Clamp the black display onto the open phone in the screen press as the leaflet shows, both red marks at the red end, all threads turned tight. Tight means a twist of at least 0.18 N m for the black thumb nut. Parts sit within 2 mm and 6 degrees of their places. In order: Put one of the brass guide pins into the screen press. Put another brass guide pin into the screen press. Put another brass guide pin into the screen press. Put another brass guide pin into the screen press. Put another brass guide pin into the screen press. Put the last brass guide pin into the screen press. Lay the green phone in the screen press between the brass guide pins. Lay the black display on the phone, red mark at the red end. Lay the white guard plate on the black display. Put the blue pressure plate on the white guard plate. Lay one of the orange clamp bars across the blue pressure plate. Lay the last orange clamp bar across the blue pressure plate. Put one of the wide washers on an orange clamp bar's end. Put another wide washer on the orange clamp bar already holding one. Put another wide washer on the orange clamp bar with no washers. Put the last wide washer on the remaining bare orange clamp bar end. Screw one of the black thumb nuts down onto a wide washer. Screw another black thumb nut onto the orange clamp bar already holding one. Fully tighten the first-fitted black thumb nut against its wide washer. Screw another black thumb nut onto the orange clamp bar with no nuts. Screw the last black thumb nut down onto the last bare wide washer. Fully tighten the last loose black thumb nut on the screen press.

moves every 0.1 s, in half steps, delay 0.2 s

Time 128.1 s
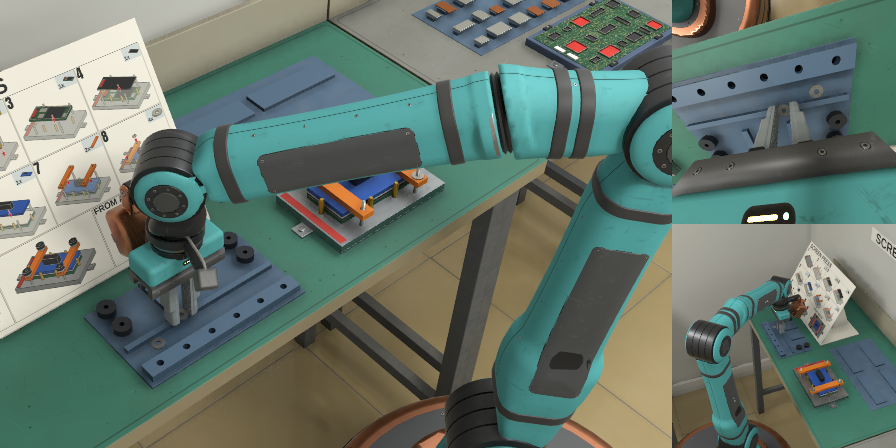C543 R465746463500600500427500431017

R552442582
R562450597
R567460604
R569466607
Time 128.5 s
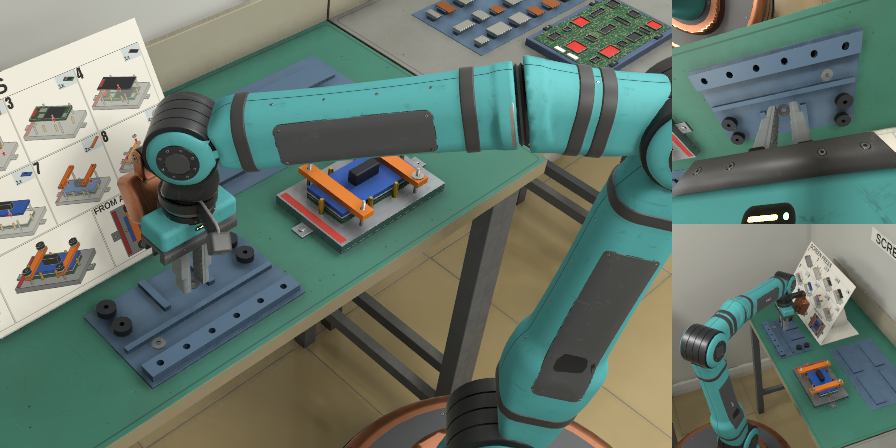C543 R470736471500600499427499431017

R570472610
R571478611
R571482614
R570486613
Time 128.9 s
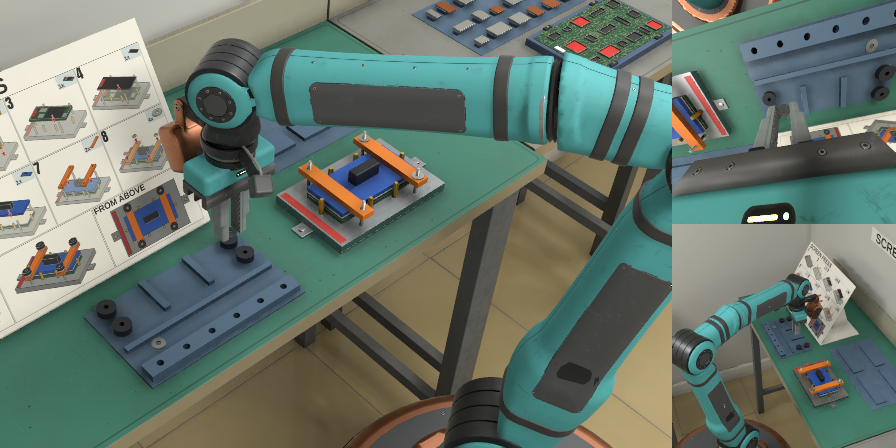C543 R481730489500600499427499431017

R570488613
R571492611
R570498610
R564504602
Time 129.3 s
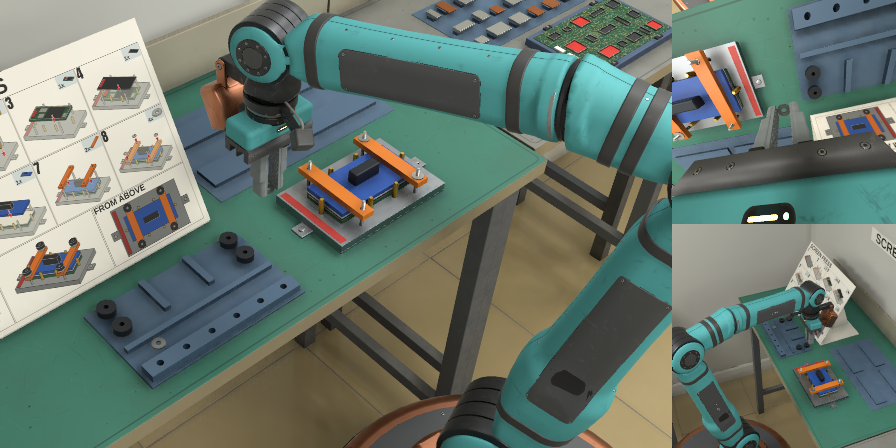C543 R492728508499600499427499431017

R550512581
R537518557
R524516530
hold
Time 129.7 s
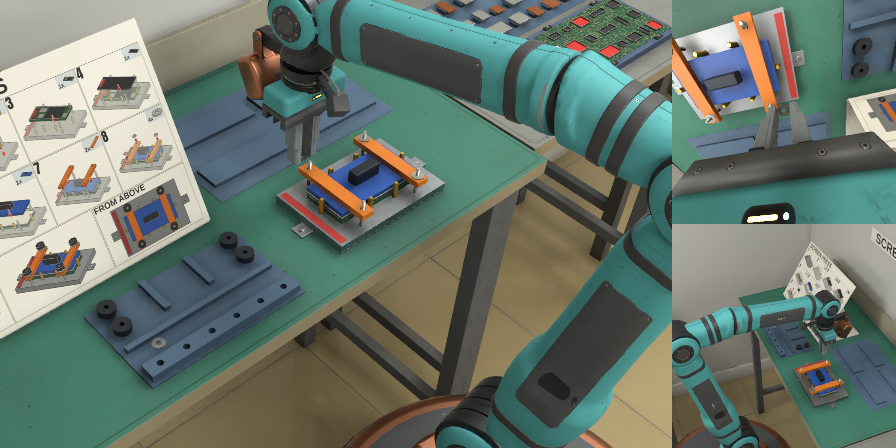C543 R503728525499600499427499431017

hold
R500498500
hold
hold
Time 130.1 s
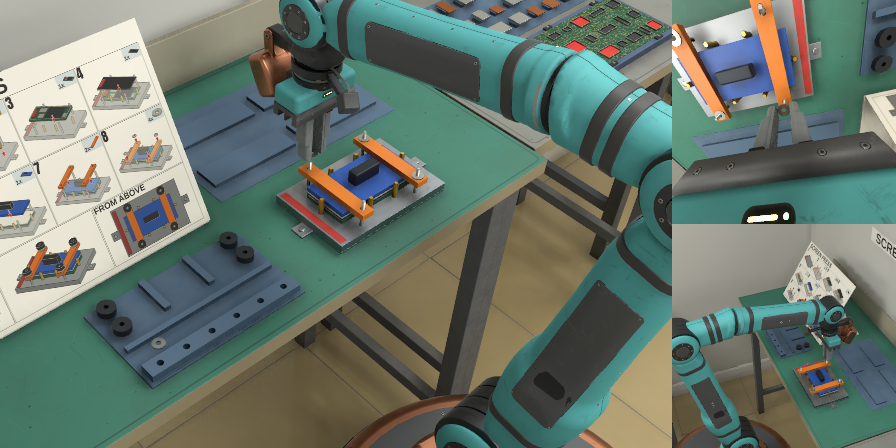C543 R506730529500600500427500431017

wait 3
R500500497
hold
hold
R501498499
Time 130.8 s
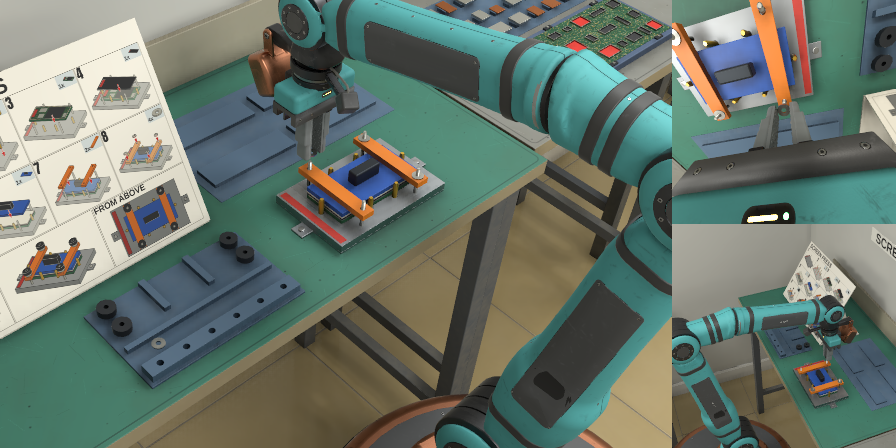C543 R505730529500600500427500431017

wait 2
R501508499
R500518500
R500522500
R500520500
R501518499
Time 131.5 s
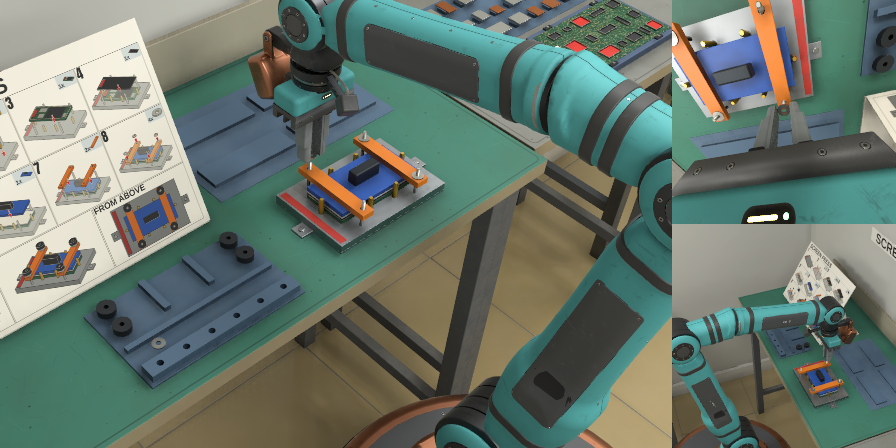C543 R505732529500600500427500431017

R501516499
R501516499
R501514499
hold
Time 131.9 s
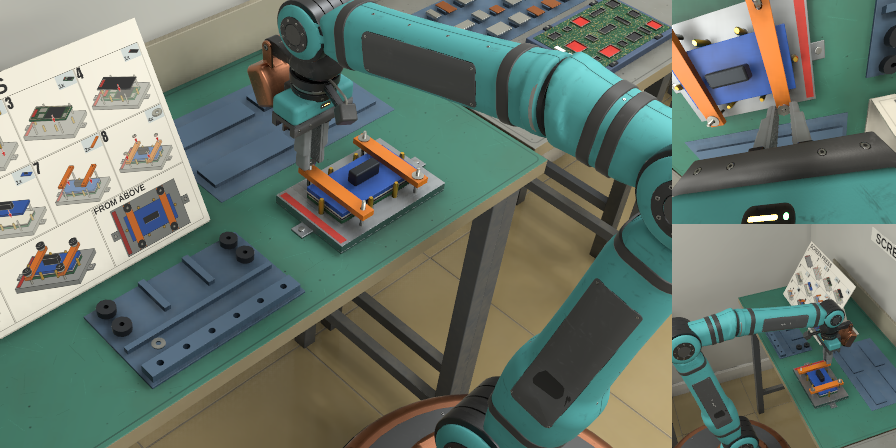C543 R505735529500600500427500431017

hold
hold
R501500499500500500510
R501500499500500500509
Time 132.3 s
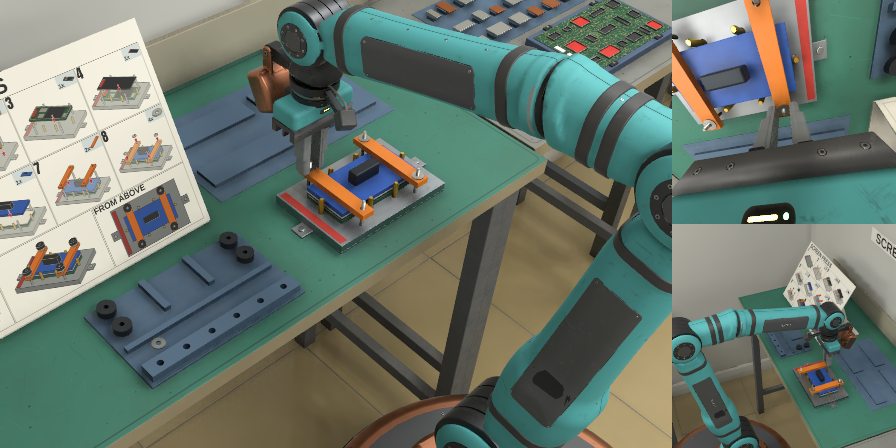C543 R505737529500600500427500431017

hold
hold
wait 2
R501478499
R497458494
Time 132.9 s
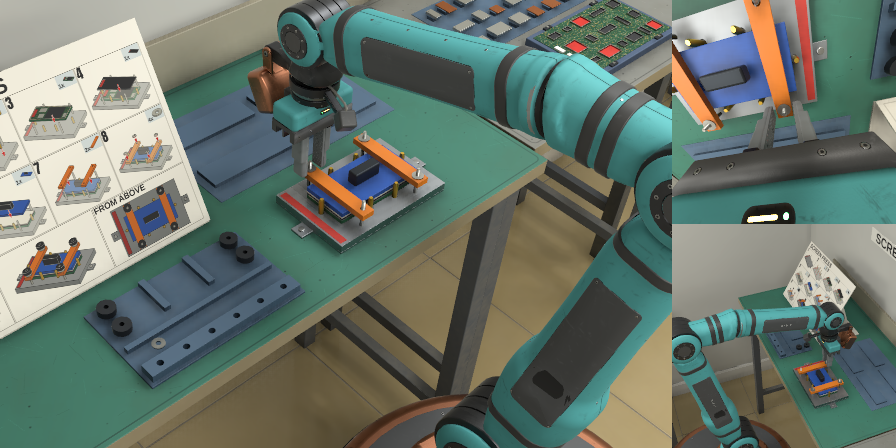C543 R505738529500600500427500431026

R487450473
R472458448
R454472418
R442486398
